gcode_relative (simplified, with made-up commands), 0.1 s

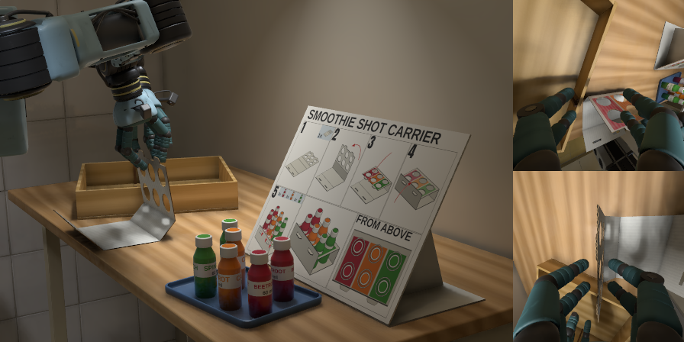R 419 151 151, 26 -1 -97, -97 3 -26, 25, tips 19 -20 131, 19 21 131, -19 21 131, -19 -20 131. L 478 269 146, 2 -47 -88, 4 -88 47, 66, tips 18 41 131, 19 -41 131, -19 -41 131, -19 41 131. Base. Camera -201 -1397 471, 48 85 -21, 87 -49 -3

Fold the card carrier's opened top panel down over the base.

T1 G91 G1 X-0.1 Y0.4 Z-0.1 A0.1 B0.1 C0.0 S25.4
T2 G91 G1 X0.0 Y0.0 Z0.0 A0.0 B0.0 C0.0 S66.2
